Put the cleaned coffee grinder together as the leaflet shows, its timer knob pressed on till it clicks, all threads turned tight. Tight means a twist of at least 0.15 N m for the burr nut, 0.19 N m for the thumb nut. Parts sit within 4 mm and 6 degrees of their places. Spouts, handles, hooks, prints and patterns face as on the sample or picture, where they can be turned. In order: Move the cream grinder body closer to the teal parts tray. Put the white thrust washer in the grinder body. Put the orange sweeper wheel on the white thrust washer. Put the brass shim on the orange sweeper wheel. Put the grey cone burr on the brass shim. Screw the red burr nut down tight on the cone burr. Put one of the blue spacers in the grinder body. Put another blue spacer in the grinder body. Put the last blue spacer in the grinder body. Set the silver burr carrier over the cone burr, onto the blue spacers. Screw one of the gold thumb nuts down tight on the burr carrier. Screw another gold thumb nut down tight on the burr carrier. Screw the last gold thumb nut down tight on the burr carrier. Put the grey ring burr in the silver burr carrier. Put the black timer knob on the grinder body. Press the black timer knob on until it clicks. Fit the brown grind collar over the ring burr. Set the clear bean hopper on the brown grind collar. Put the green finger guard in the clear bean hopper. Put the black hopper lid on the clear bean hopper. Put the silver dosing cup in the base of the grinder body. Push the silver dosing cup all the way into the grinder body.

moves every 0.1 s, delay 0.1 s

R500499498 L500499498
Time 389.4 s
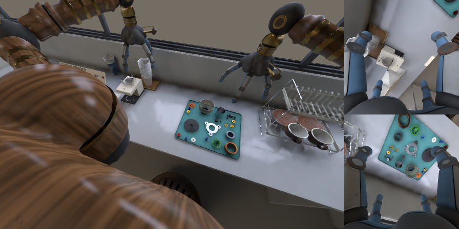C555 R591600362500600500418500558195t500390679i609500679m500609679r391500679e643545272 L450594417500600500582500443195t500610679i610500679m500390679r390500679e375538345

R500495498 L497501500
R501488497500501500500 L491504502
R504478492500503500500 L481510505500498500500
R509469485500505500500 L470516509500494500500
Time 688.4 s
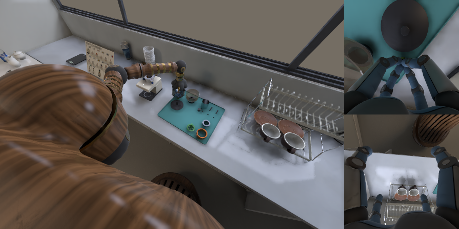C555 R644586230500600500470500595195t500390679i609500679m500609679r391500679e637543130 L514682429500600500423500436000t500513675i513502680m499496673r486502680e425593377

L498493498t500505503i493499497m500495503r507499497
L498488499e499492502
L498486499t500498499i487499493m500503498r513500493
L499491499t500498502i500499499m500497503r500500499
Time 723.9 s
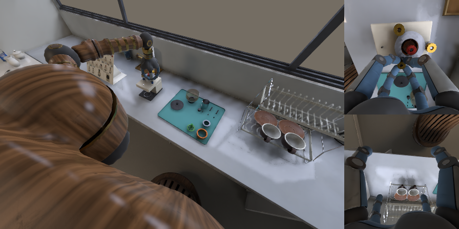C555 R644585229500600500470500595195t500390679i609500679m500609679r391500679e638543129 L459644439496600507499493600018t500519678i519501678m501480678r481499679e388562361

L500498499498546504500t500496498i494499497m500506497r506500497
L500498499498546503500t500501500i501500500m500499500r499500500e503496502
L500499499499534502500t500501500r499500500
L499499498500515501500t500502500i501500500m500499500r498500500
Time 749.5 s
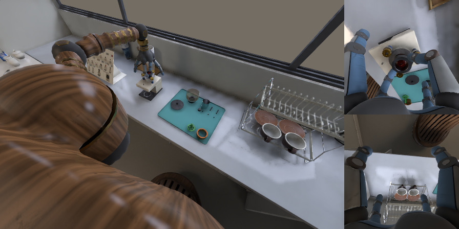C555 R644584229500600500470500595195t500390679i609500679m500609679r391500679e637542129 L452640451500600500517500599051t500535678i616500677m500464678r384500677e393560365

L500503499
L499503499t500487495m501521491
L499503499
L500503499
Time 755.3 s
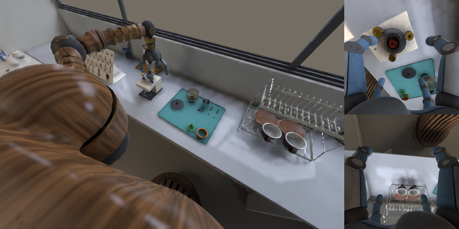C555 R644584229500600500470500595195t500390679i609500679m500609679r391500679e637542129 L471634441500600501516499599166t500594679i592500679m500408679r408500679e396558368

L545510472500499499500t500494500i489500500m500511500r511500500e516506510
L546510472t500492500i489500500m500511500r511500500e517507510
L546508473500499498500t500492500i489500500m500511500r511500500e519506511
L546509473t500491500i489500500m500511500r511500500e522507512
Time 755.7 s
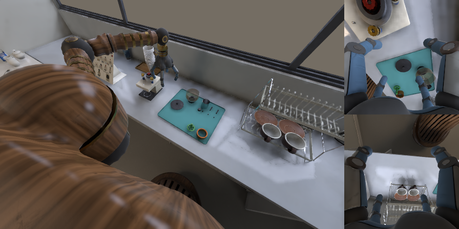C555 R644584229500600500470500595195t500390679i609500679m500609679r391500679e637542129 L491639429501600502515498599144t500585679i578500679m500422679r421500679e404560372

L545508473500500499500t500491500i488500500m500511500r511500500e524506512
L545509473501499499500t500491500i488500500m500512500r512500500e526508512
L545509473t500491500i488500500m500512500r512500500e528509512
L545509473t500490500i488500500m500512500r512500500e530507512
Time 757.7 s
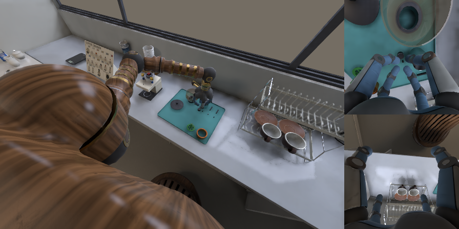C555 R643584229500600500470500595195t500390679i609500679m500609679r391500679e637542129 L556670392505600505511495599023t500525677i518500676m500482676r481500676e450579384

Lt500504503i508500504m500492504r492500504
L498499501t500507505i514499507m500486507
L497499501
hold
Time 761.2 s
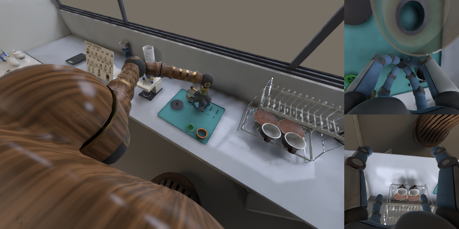C555 R643585229500600500470500595195t500390679i609500679m500609679r391500679e637542129 L556679392505600505510495599019t500519678i520500678m500481678r481500679e450584383

hold
L499498500
hold
hold
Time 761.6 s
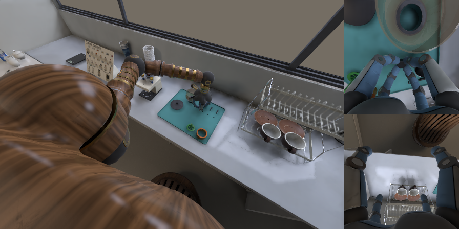C555 R643585229500600500470500595195t500390679i609500679m500609679r391500679e637542129 L556677392505600505510495599019t500519678i520500678m500481678r481500679e450583383

L499492500
L498483500
L494472501500499500500e496482503
L488463503500498500500
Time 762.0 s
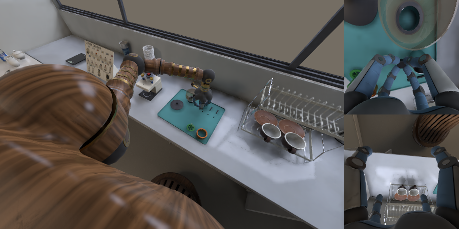C555 R643585229500600500470500595195t500390679i609500679m500609679r391500679e637542129 L555670393505600505510495599019t500519678i520500678m500481678r481500679e449579384

L480458506499497500500
L472460509499497500500
L464465512500496500500e468480497
L459472514500496500500e466481495
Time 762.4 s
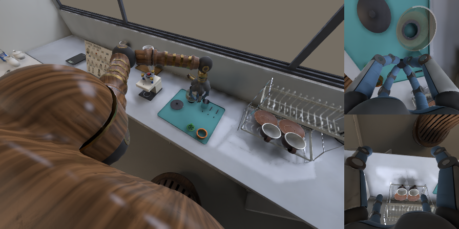C555 R643585229500600500470500595195t500390679i609500679m500609679r391500679e637543129 L544653396505600505504494600019t500519678i520500678m500481678r481500679e436570384

L455479516499496500500e462488492
L453485516499496500500e463493490
L452488516500496500500e462491488
L452490516500496501500
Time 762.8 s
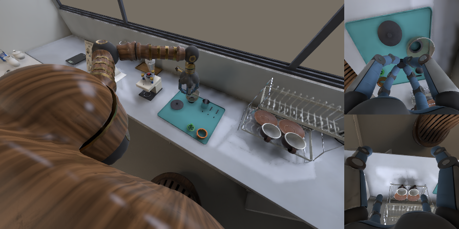C555 R643585229500600500470500595195t500390679i609500679m500609679r391500679e637543129 L524645404505600505498495600019t500519678i520500678m500481678r481500679e418564379

L451491517499496501500
L452490517500496500500e465493484
L452490516500496500500
L452490516500496501500
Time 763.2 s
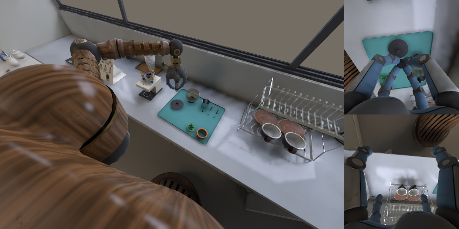C555 R643584229500600500470500595195t500390679i609500679m500609679r391500679e637542129 L503640411505600505492495600019t500519678i520500678m500481678r481500679e402561371

L452490516500496501500e471494482
L452490516500496500500e473494482
L451490516500496500500e474494481
L451491516500496501500e477494482
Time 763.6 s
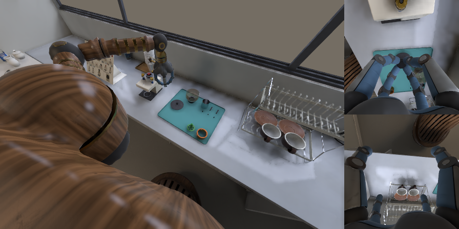C555 R644585229500600500470500595195t500390679i609500679m500609679r391500679e637543129 L481638419505600505486495599019t500519678i520500678m500481678r481500679e388560362

L452491516500496501500e481495484
L453490516500496500500e481495483
L452493516500496500500e483497484
L452499516500496500500e485500485
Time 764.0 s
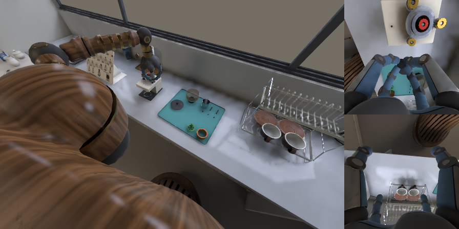C555 R644584230500600500470500595195t500390679i609500679m500609679r391500679e638542129 L460633427504600505480496598019t500519678i520500678m500481678r481500679e379557354

L455508515501497501500e487504487
L459517514501497501500e489512489
L472523509e494515493
L484527504e498513498
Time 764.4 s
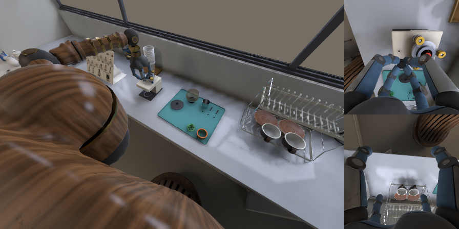C555 R644585230500600500470500595195t500390679i609500679m500609679r391500679e638543129 L443640433504600505476496597019t500519678i520500678m500481678r481500679e374562348

L494519501e501509501
L499510499
hold
L500500498
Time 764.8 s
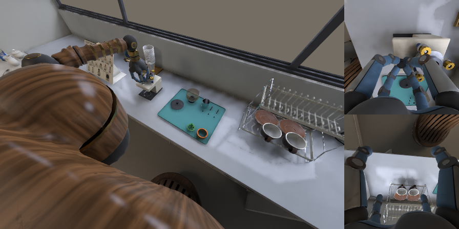C555 R644584230500600500470500595195t500390679i609500679m500609679r391500679e638542129 L441646433504600506476495597019t500519678i520500678m500481678r481500679e374564348

hold
hold
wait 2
L501499499
L501498498
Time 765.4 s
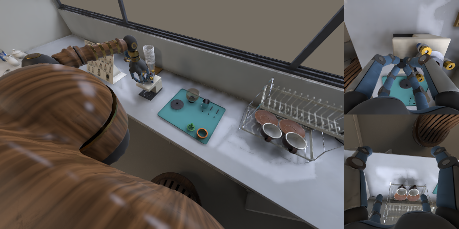C555 R644584230500600500470500595195t500390679i609500679m500609679r391500679e638542129 L442646433503600506476495597019t500519678i520500678m500481678r481500679e374564348

hold
hold
hold
L500501499
L500502499
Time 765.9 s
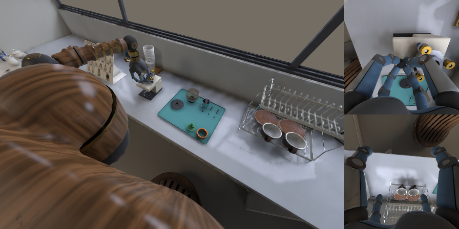C555 R644584230500600500470500595195t500390679i609500679m500609679r391500679e638542130 L442646433503600506476495597019t500519678i520500678m500481678r481500679e374564348

L500503499
L500504498
L500504498
L500503499
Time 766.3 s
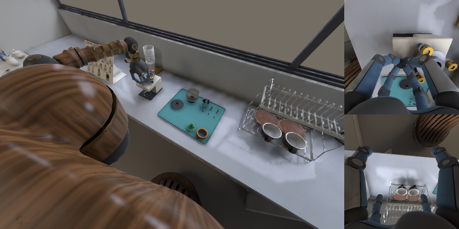C555 R644584230500600500470500595195t500390679i609500679m500609679r391500679e638542129 L442648433503600506476495597019t500519678i520500678m500481678r481500679e374565348

L500503499
L500504499
L500504499
L500504499
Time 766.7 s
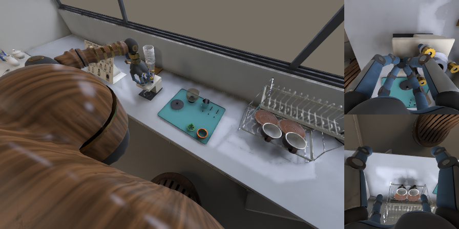C555 R644584230500600500470500595195t500390679i609500679m500609679r391500679e638542130 L442650433503600506476495597019t500519678i520500678m500481678r481500679e374567348

L500504499
L500504499
hold
L500499499
hold
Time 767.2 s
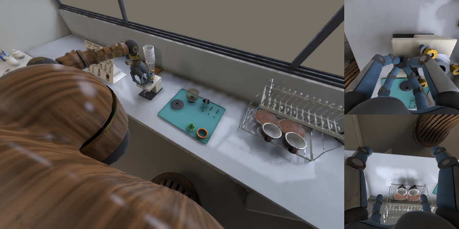C555 R644584230500600500470500595195t500390679i609500679m500609679r391500679e638542130 L442651433503600506476495597019t500519678i520500678m500481678r481500678e374567349

hold
hold
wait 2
Lt500493497i489501495m500511495r511500494
Lt500498499i497500499m500503499r503500499
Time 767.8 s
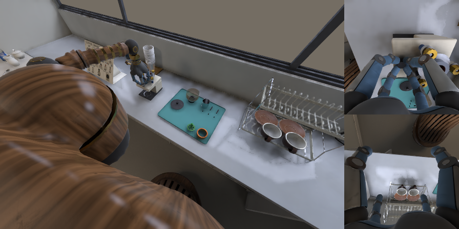C555 R644584230500600500470500595195t500390679i609500679m500609679r391500679e638542130 L442651433503600506476495597019t500519678i520500678m500481678r481500679e374567349

Lt500501500i501500500m500499500r499500500
Lt500501500i501500500m500499500r499500500
Lt500502499i502500499m500498499r498500499
hold
Lr499500500
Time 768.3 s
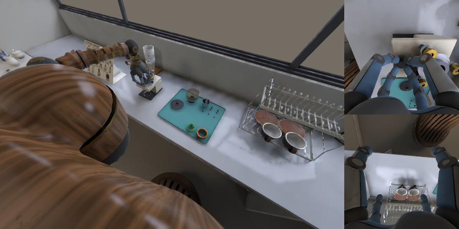C555 R644584230500600500470500595195t500390679i609500679m500609679r391500679e638542130 L442651433503600506476495597025t500522678i523500678m500478678r479500678e374567348

Lt500499500
L499497498t500499500
L500493499498500501500
L500489499496500502500t500501501i499500501r498500500
L501487499496500502500i500500501m500499501
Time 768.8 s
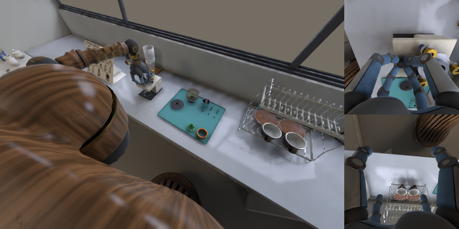C555 R644584230500600500470500595195t500390679i609500679m500609679r391500679e638542130 L442649433502600504476497597025t500522678i523500678m500478678r478500679e376566350

L500489500497500502500t500501501
L500493500t500501500
hold
hold
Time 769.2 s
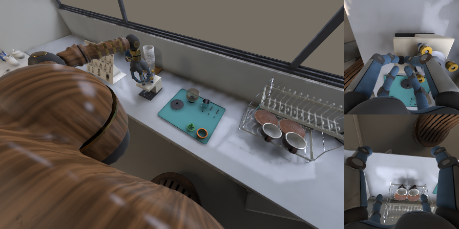C555 R644584230500600500470500595195t500390679i609500679m500609679r391500679e638542129 L442646433500600500476500597027t500523679i523500679m500476679r476500679e377564352

Lt500496500i496500500m500504500r504500500
Li495500500m500505500r505500500
Lt500496500i495500500m500506500
Lt500496500i495500500m500506500r505500500
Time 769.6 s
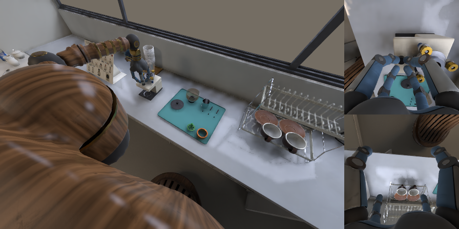C555 R644584230500600500470500595195t500390679i609500679m500609679r391500679e638542129 L442646433500600500476500597019t500519679i519500679m500481679r480500679e377564352

Lt500496500i495500500m500506500r505500500
Lt500496500i494500500m500506499r505500500
Lt500495500i494500499m500506499r506500499
Li494500500m500506500r506500500
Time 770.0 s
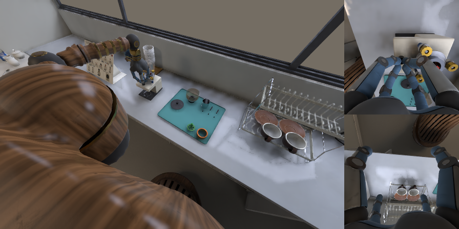C555 R644584230500600500470500595195t500390679i609500679m500609679r391500679e638542129 L442646433500600500476500597007t500514679i513500679m500488679r486500679e377564352

Lt500495500i494500500m500505500r505500500
Lt500495500i493500499m500506499r506500500
Lt500494499r507500498
Lt500496498i493500497m500507497r506500497
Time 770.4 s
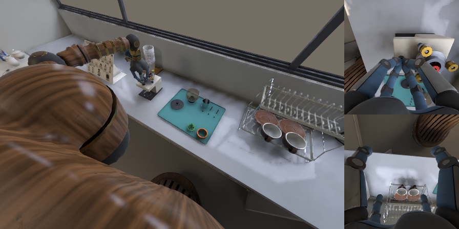C555 R644584230500600500470500595195t500390679i609500679m500609679r391500679e638542129 L442646433500600500476500597003t500512680i511500681m500489681r489500681e377564352

Lt500494497i489500495m500510495r509500495
Lr509500495
Lt500494497m500510495
L500500498
L500501498i491500494m500509495
L500503499
L500504499m499509495
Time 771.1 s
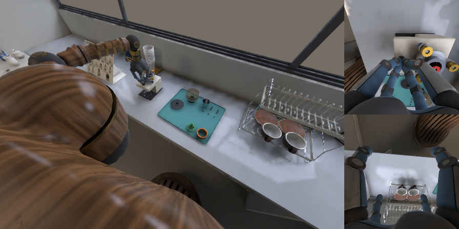C555 R644584230500600500470500595195t500390679i609500679m500609679r391500679e638542130 L442646433500600500476500597002t500511680i511500681m500490681r489500681e377564352

L500505499i491501495
L500507499r508500496
L500508499t500495497i491500496m500508496
L500510500r508501495
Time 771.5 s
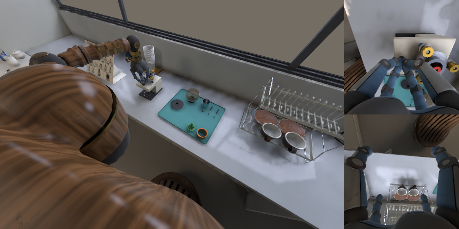C555 R644584230500600500470500595195t500390679i609500679m500609679r391500679e638542130 L442647433500600500476500597002t500512680i511501680m500490680r489501681e377565353

L500512500
L500514499i492499496m500507496
L499501501500500500500t500495497i493499496r508501496
L500501501i492499497r508500496
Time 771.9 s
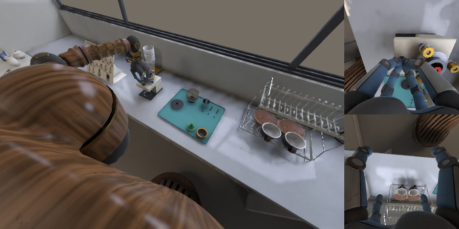C555 R644584230500600500470500595195t500390679i609500679m500609679r391500679e638542131 L442647434499600500476500597002t500512680i511501681m499490680r488501680e378565353

L499501500i493499496r507501496
L499501498500500499500t500496497m499507496r507501496
hold
Lm499506496
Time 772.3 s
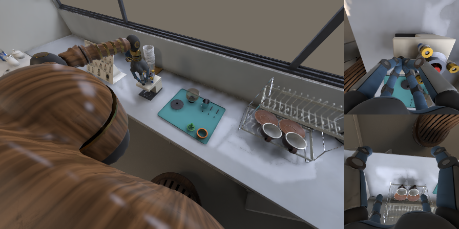C555 R644584230500600500470500595195t500390679i609500679m500609679r391500679e638542130 L442647433500600500476500597003t500512680i510501680m499490680r488501680e377565352

hold
L500497498i494499496
L501492498
L503484496
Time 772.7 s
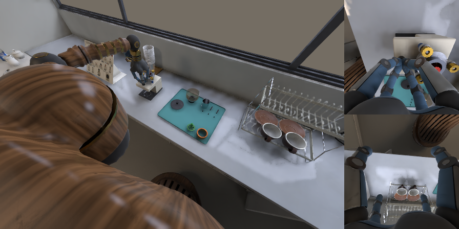C555 R644584230500600500470500595195t500390679i609500679m500609679r391500679e638542129 L442645433500600500476500597003t500512679i511501680m499490680r488501680e377564352

L506477493
L515475485t500502499i500499498m499500498r501501498e502485502
L527477476t500520501i519499501m499480501r481501501e502486502
L535485469t500533501i539499501m499460501r461501501e503492503
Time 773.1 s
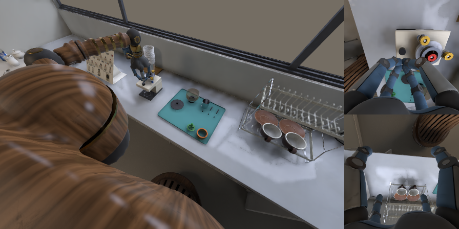C555 R644584230500600500470500595195t500390679i609500679m500609679r391500679e638542129 L449636427500600500476500597013t500519679i515500679m499486679r485502679e377560352

L539495465t500535499i540500500m500460500r461500500e505497505
L540503464i526500499r474499499e508500508
L540507465499499499500m501489499r489499499e510504510
L540509465r497499499e511506511
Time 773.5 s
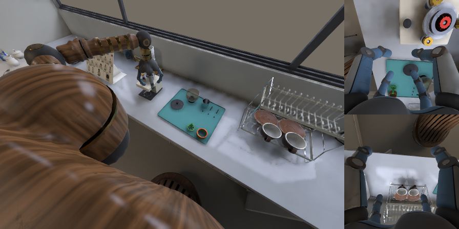C555 R644584230500600500470500595195t500390679i609500679m500609679r391500679e638542130 L467636412500600501475499597086t500553678i553500679m499447679r447502679e380558354

L539511464i501500500m501500500e515508514
L539510465t500499501i499500500e517509516
L539510465r500499500e520506518
L539510464t500499500
